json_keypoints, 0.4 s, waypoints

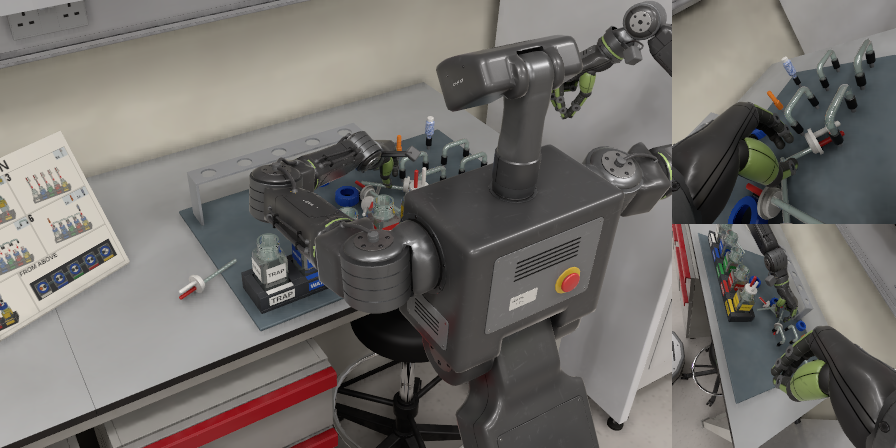R 310 -393 282, 1 1 -100, 69 72 2, 0, tips 15 41 124, 24 50 125, 6 50 125, -10 41 60, -21 40 54. L 578 -153 49, 11 -26 -96, -73 63 -26, 20, tips 15 -29 124, 24 -64 125, 7 -64 125, -10 -41 66, -21 -39 60. Base. Camera -669 663 1038, 70 -38 -60, -49 -87 -2
{"right": {"points": [308.2, -393.5, 401.7, 303.0, -399.9, 281.6, 316.9, -385.5, 281.9], "thumb": [15.2, 40.9, 124.0], "index": [23.5, 49.9, 125.1], "middle": [6.4, 49.7, 124.6], "ring": [-10.0, 41.1, 60.4], "little": [-21.5, 40.3, 54.5]}, "left": {"points": [565.3, -121.4, 164.4, 564.0, -140.7, 44.4, 593.0, -165.7, 54.6], "thumb": [15.3, -29.3, 124.0], "index": [23.9, -64.2, 125.0], "middle": [6.6, -63.8, 125.1], "ring": [-9.6, -40.7, 65.9], "little": [-21.3, -39.1, 59.6]}, "base": [0.0, 0.0, 0.000]}

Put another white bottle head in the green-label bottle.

{"right": {"points": [309.3, -393.5, 400.8, 304.0, -399.7, 280.6, 317.8, -385.2, 280.9], "thumb": [15.3, 44.1, 123.0], "index": [22.9, 47.7, 124.3], "middle": [6.2, 48.5, 124.0], "ring": [-10.1, 40.7, 60.4], "little": [-21.1, 40.3, 54.4]}, "left": {"points": [565.9, -122.5, 138.0, 566.6, -145.0, 18.6, 595.5, -169.2, 29.7], "middle": [6.5, -63.3, 125.1], "little": [-21.1, -39.0, 59.9]}}
